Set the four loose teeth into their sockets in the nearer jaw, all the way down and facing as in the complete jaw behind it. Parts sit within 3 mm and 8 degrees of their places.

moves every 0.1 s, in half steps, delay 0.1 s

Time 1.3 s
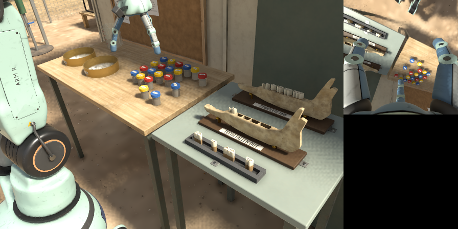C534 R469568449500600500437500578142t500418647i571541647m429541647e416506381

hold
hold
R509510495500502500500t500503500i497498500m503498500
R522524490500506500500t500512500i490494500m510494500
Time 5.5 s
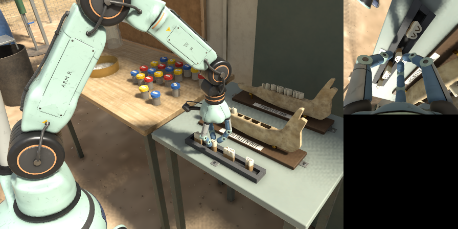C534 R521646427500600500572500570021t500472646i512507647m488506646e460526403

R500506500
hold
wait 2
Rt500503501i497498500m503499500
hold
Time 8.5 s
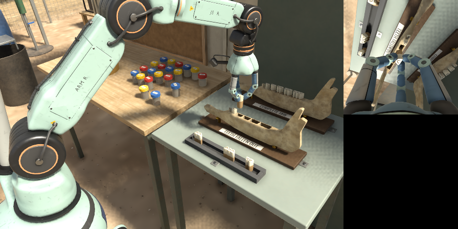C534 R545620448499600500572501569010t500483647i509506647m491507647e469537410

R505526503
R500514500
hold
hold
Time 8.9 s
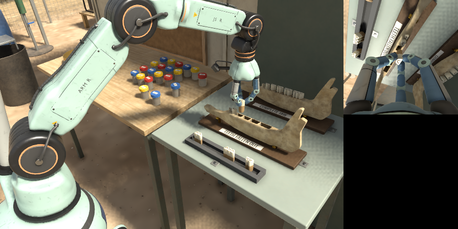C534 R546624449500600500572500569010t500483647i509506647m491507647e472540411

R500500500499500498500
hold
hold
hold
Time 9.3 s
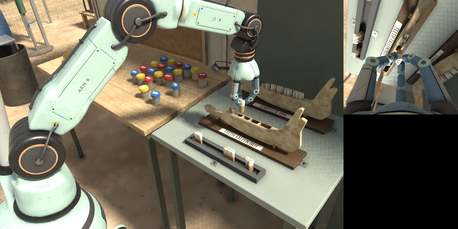C534 R547624449501600500572500569010t500483647i509506647m491507647e471539411

R498504499502500499500
R498510499504500499500
R498510499504500499500
R498510499504500499500
R498512499
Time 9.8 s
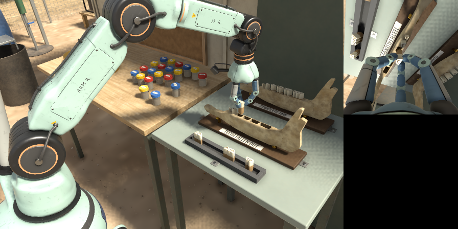C534 R546626448501600502572498569010t500483647i509506647m491507647e471539410

R498512501
R500512500
R500512500
R500510500
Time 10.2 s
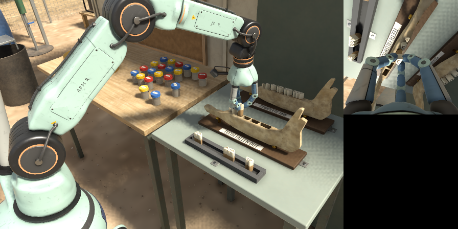C534 R546628448502600503572497569010t500483647i509506647m491507647e471539410

R500510500
R500510500
R500512500
R500512500
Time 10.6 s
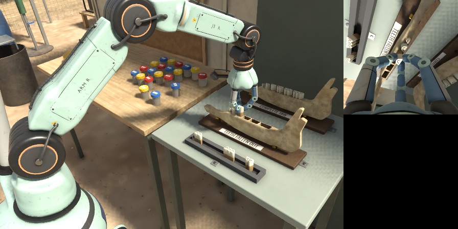C534 R546631448502600503572497569010t500483647i509506647m491507647e472540411

R500512500
R500510500
R500510500
R500508500
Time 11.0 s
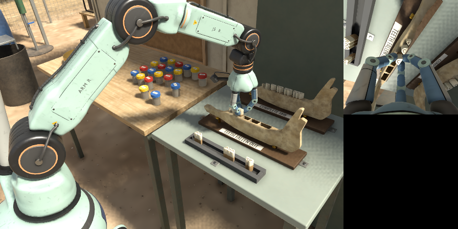C534 R546633448502600503572497569010t500483647i509506647m491507647e472540411

hold
hold
Rt500497499i503501500m497501500
hold
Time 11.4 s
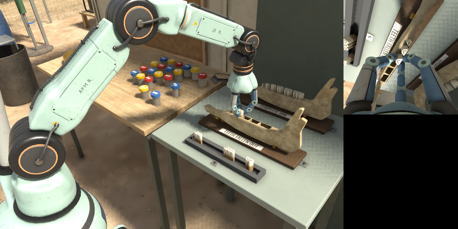C534 R546634448502600503572497569010t500483647i509506647m491507647e472540411

Rt500497499
Rt500496499i503502500m497501500
hold
Rt500495500i501501500
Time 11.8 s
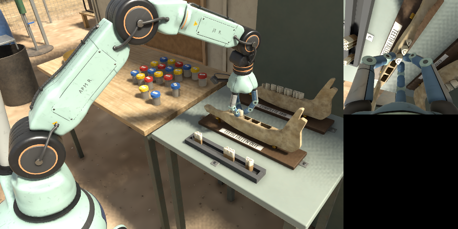C534 R546634448502600503572497569019t500477646i512508647m487508647e472540411

Rt500494501i501500500
Rt500494501
hold
hold
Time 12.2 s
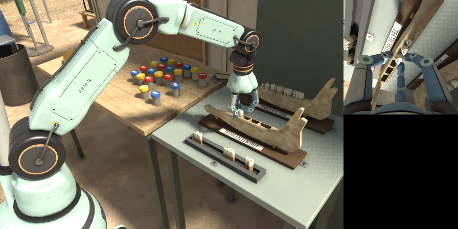C534 R546634448502600503572497569023t500472647i513508647m487508647e472540411

Rt500499500
hold
R500498500
R500486500
R500472500
R501462496
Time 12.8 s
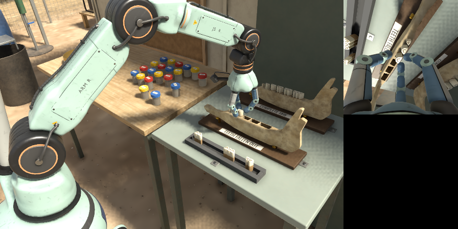C534 R546632448501600503572497569024t500470647i513508647m487508647e472540411

R500460484
R498472455
R496490426
R497502407498500501500
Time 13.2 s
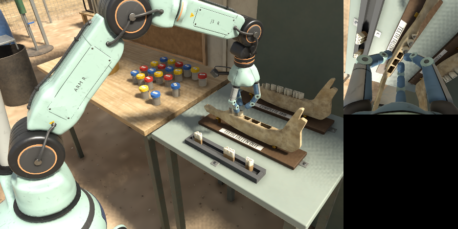C534 R546625442502600503572497569024t500470647i513508647m487508647e470536408

R497508399
R496514393
R494516396497502503500
R496524402
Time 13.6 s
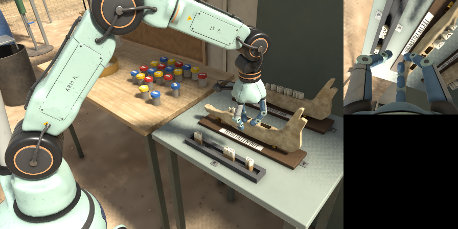C534 R545628420501600502572497569024t500470647i513508647m487508647e467530399

R497534414
R498544438
R498550469
R499542490498500501500
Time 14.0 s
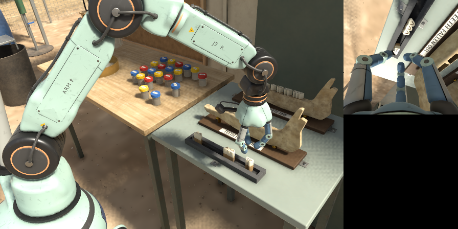C534 R544636403500600501573499569024t500470647i513508647m487508647e469530393

R499528498
R500512500
hold
R500500500
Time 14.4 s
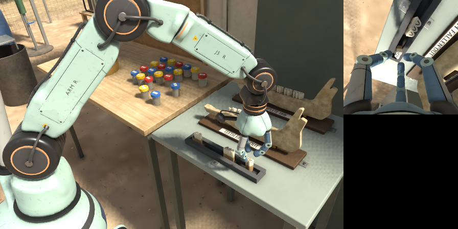C534 R544641403500600501573500569024t500470647i513508647m487508647e471532393

hold
R500502500
R502508501498498501500
R503516503
R502524501499498498500
R501528498
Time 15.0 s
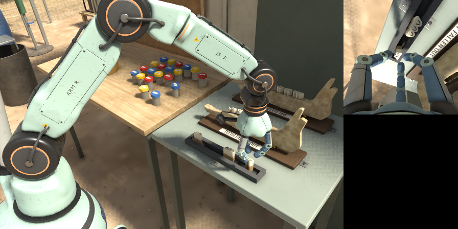C534 R544643403500600500572500569024t500470647i513508647m487508647e473534394

R499522498
R499514498
hold
hold
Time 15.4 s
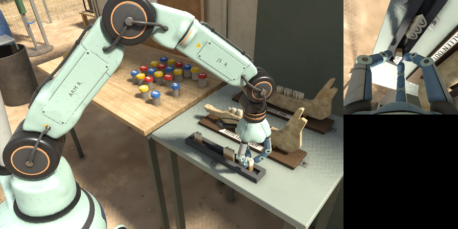C534 R544647403501600500572500570024t500470647i513508647m487508647e474535394

hold
Rt500503501i498498500m502498500
hold
Rt500503501i498498500m502498500
Rt500505500i497498500m503498500
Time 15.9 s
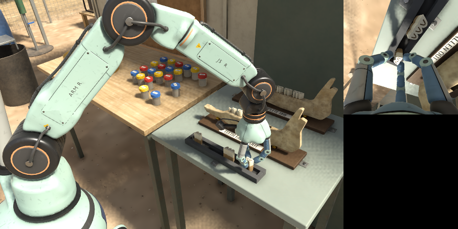C534 R544647403501600500572500570020t500473648i512507647m488507647e474535394

Rt500505500
Rt500506500m503499500
Rt500506499
Rt500507498i498499499
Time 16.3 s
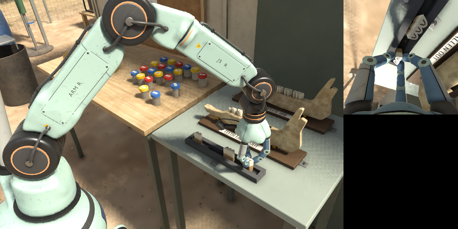C534 R544647403501600500572500570014t500477648i510506647m491506647e474535394

Rt500508497i497498498m502497499
Rt500509497i497496498m503496499
Rt500509496i497495497m503494498
Rt500510496i497493497m503493497
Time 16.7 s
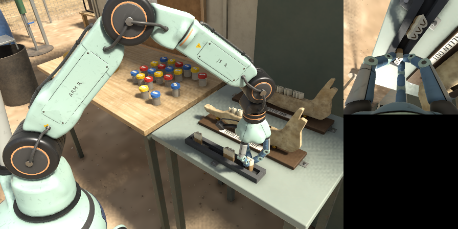C534 R544647403501600500572500570012t500480647i509507647m491507648e474535394

R500498500
R500486500
R501470502
R502448508
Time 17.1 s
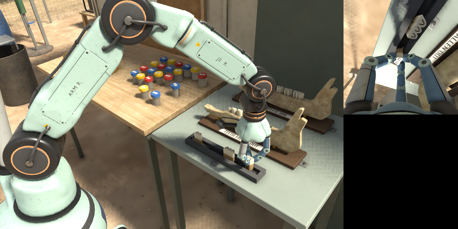C534 R544646403501600500572500570011t500480647i509506647m491506647e473534394

R503434518
R507430542
R512432567499500502500
R515438583
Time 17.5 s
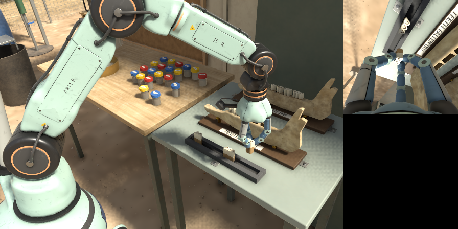C534 R546630411500600499572500570011t500480647i509506647m491506647e469531396

R516444589
R515452591
R515458593
R514476589
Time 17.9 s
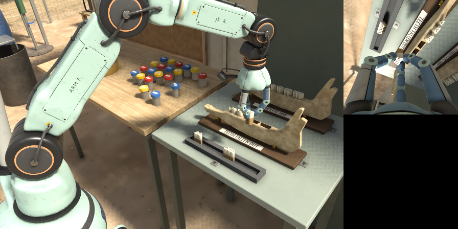C534 R549618431500600499572501570011t500480647i509506647m491506647e470535403

R514498581
R509522556
R505538528
R501538510
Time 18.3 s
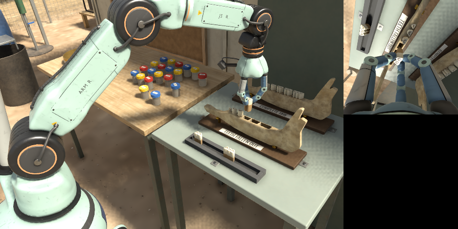C534 R551622444499600499572501570011t500480647i509506647m491506647e474542409

R501528502
hold
R499504498
hold
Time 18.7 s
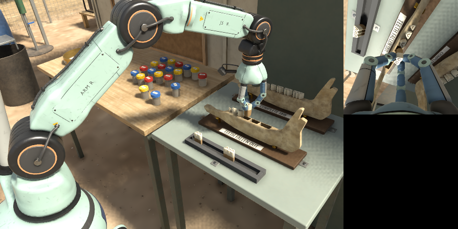C534 R551625444500600499572501570011t500480647i509506647m491506647e475542410

hold
R500500500
R498504499501500498500
R497508497503502495500
R497510497501502496500
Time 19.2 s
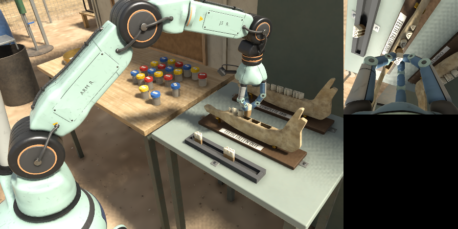C534 R551626444500600500572500570011t500480647i509506647m491506647e474542410

R499510498
R500512500
R500512500
R500510500
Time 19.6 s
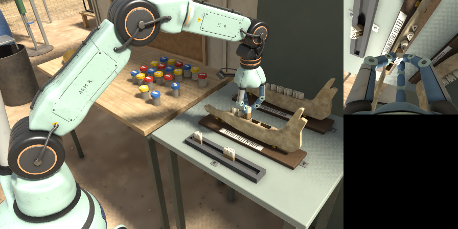C534 R551628444502600500572498569011t500480647i509506647m491506647e474541409

R501510502
R500512500
R500512500
R500510500
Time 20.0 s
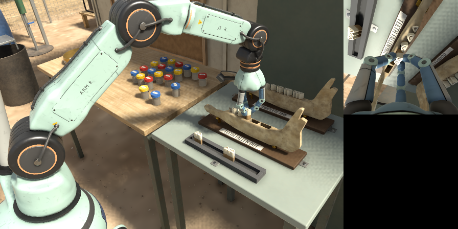C534 R551631444502600500572498569011t500480647i509506647m491506647e474542410

R498510501
R500512500
R500512500
R500508500
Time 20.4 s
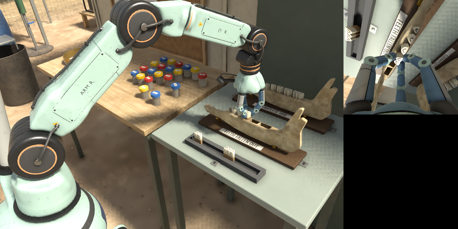C534 R551633444502600500572498569011t500480647i509506647m491506647e475542410

hold
hold
Rt500503499i502501500m498501500
Rt500497499
Ri503501500m497501500
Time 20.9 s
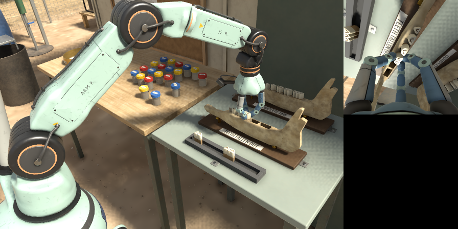C534 R551634444502600500572498569012t500480647i509506647m491507647e475543410

Rt500497499i503500500m497500500
Rt500496499i503500500m497500500
Rt500496500
Rt500495500i500501500m500501500
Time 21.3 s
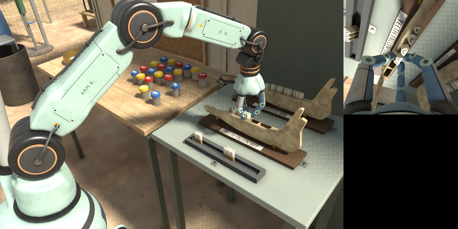C534 R551634444502600500572498569019t500476646i512508647m488508647e475543410

Rt500493501
Rt500493501i499500500m501500500
Ri500499500m500499500
Rt500498500m499499500
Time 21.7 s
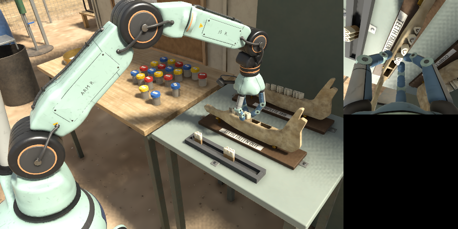C534 R551634444502600500572498569025t500468647i512508647m488508647e475543410

Ri501500500
hold
R500492500
R500476500
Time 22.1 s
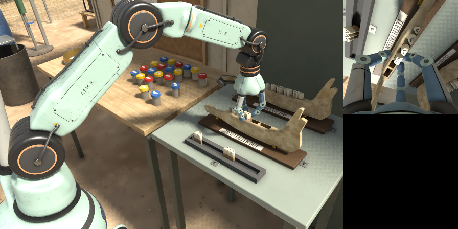C534 R551634444502600500572498569026t500467647i513508647m487508647e475543410

R496464499500508500500
R487458497499522498500t500501500
R472466495499548498500
R457482493500578500500
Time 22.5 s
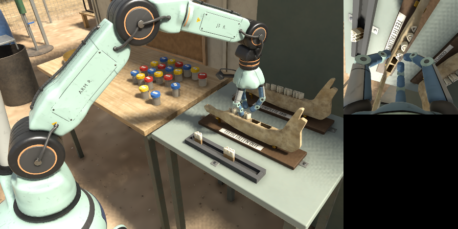C534 R549628443503600500577498564026t500467647i513508647m487508647e472539409

R450496491499594502500
R447502490498600501500
R445504490498602501500
R445504490500604500500
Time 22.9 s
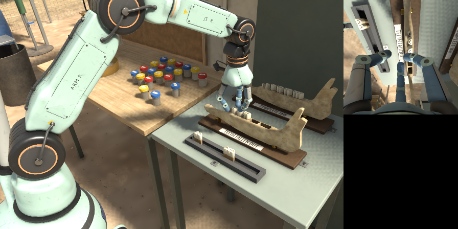C534 R539626442502600498600498504025t500468647i513508647m487507647e465532408

R447506490501602502500
R447508490499602502500
R447508488499604502500
R447508490501602502500
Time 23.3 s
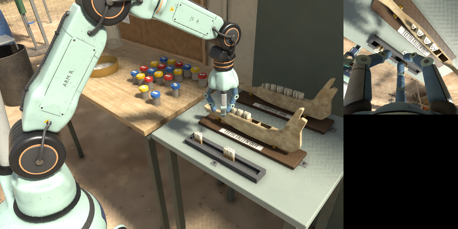C534 R526627439499600497568499426025t500468647i513508647m487507647e457525405

R447510490501600502500
R447512490501602502500
R449516489501602502500
R451520489501604502500
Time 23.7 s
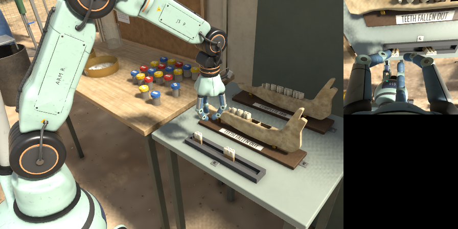C534 R516629437497600500508500400025t500468647i513508647m487507647e453521403

R458530491501598502500
R469542494501588502500
R482544497500566500500
R493536498500534500500
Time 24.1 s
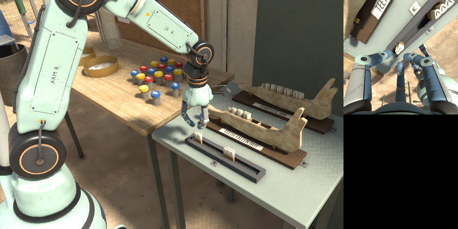C534 R507636435496600503440500420025t500468647i513508647m487507647e449519402

R500522500500510500500
R500510500
R500502500
hold
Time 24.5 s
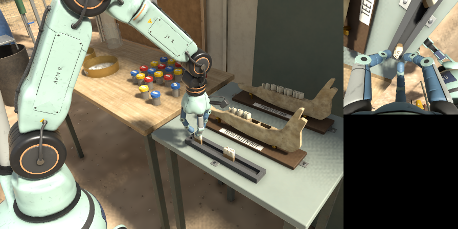C534 R506641435497600504428500430025t500468647i513508647m487507647e451521403

hold
R500508500
R500516500
R500524500501500502500
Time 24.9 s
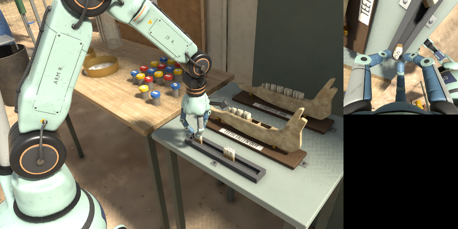C534 R506642435497600504428500430025t500468647i513508647m487507647e451521403

R501526502
R501522502
R501514502
hold
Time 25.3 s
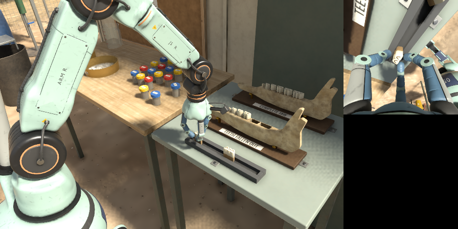C534 R506647435496600504428500430025t500468647i513508647m487507647e455523405

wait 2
Rt500503501i498498500m503498500
hold
Rt500504501i498498500
Rt500505500i497498500m503498500
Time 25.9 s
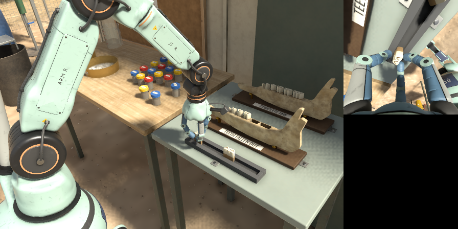C534 R506648436496600504428500430022t500470648i512507647m489506647e455523405

Rt500506500
Rt500506499
Rt500507499
Rt500508498i498499499m501500499
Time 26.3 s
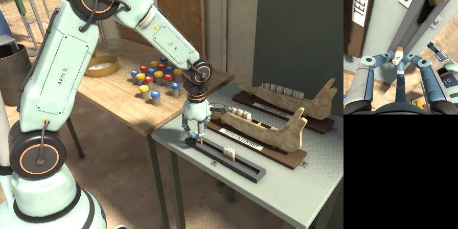C534 R506647436496600504428500430015t500475648i510506647m491505647e455523405

Rt500508498i497498499m500499499
Rt500509496i496496498m499499499
Rt500510496i496494498m500497499
Ri497493497m500495498
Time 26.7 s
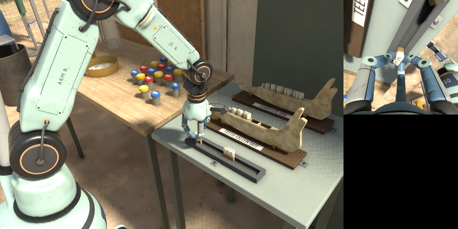C534 R506647436496600504428500430013t500479647i509507647m491507647e455523405

R500498500t500510496m502493498
R500486500
R502468501500498500500
R506450500500482500500
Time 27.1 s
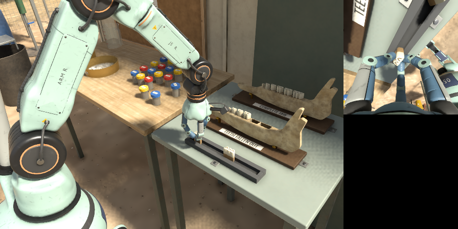C534 R506646436496600504428500430013t500479647i508507647m490506647e454523405

R513440501500460500500
R528446503500432500500
R542458503500412500500
R549466503500404500500
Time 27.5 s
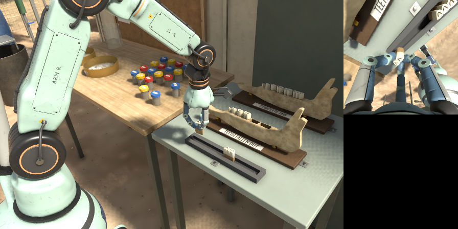C534 R509635436495600503452500412013t500479647i508507647m490506647e451520402

R551470505500402500500
R551472505500404500500
R553472504500400500500
R551474505500402500500
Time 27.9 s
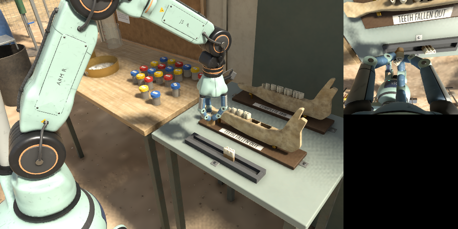C534 R522627437495600498530500405013t500479647i508507647m490506647e457524404

R551476503500402500500
R552476502500404500500
R553476504500404500500
R553478504500402500500
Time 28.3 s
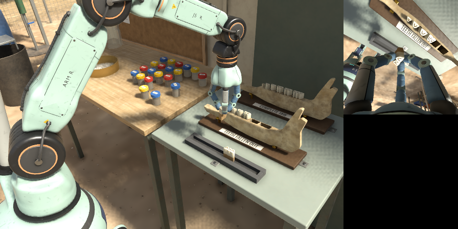C534 R532622437497600495582500442013t500479647i508507647m490506647e461528405

R555480504500400500500
R555484504502402499500
R555488504502404499500
R559496503500406500500
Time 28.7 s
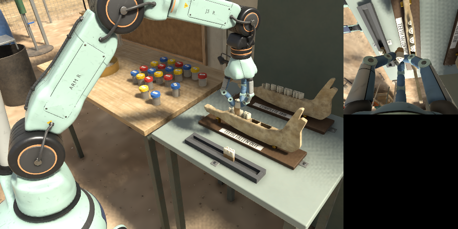C534 R543618438501600495599500512013t500479647i508507647m490506647e467533407

R559506504500412500500
R545524504500440500500
R525538501499470498500
R510536499
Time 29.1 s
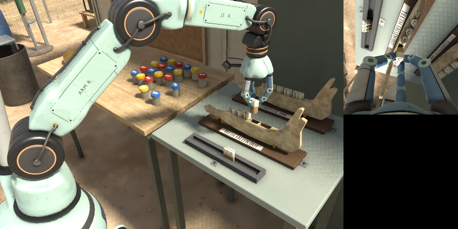C534 R555619439503600496576500566013t500479647i508507647m490506647e475541408

R502526499
R500514500500500500500
hold
R500500500
